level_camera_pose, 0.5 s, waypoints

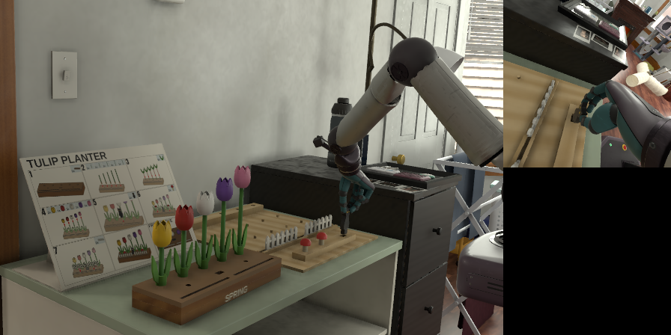R 286 390 1620, -15 98 12, 76 4 65, 15, tips 14 33 124, 24 68 126, 6 57 122, -10 41 57, -22 41 52. Base. Camera 495, 1 17 98, 100 -5 0
R571597655485598512576504565015t500500500i500500500m500500500r500500500l500500500 B500500500

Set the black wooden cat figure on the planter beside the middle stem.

R560587642485598512576503565001t505516495i498485496r500501499
